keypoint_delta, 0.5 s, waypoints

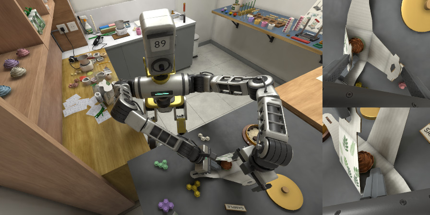R 200 704 236, 73 66 -16, -22 0 -98, 0. L 266 603 182, -2 100 6, 31 6 -95, 110. Base. Camera 721, -6 75 66, 100 9 0

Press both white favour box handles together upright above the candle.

R500504501499502501499502501 L485480550503494490502505490 B500500500
